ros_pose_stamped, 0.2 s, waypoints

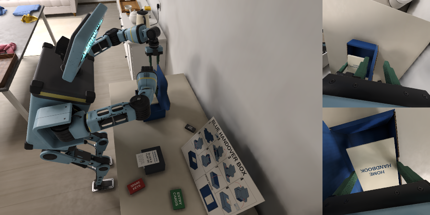R 495 75 113, 0 0 -100, -100 -5 0, 104. L 578 247 247, -2 -18 -98, 100 5 -3, 40. Base. Camera 335 -793 997, 19 63 -75, 97 -25 3
right_pose: {position: {x: 0.4951, y: 0.0745, z: 0.1132}, orientation: {x: -0.725, y: 0.689, z: -0.001, w: 0.002}}
right_gripper: {position: 0.1044}
left_pose: {position: {x: 0.5776, y: 0.2466, z: 0.2466}, orientation: {x: 0.684, y: 0.724, z: -0.073, w: 0.053}}
left_gripper: {position: 0.0399}
base: {forward: 0.0000, left: 0.0000, turn_left: 0.000}

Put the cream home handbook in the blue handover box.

right_pose: {position: {x: 0.4972, y: 0.0741, z: 0.1105}, orientation: {x: -0.725, y: 0.689, z: -0.001, w: 0.002}}
right_gripper: {position: 0.0985}
left_pose: {position: {x: 0.5775, y: 0.2466, z: 0.2468}, orientation: {x: 0.684, y: 0.724, z: -0.073, w: 0.053}}
base: {forward: 0.0001, left: 0.0000, turn_left: 0.000}
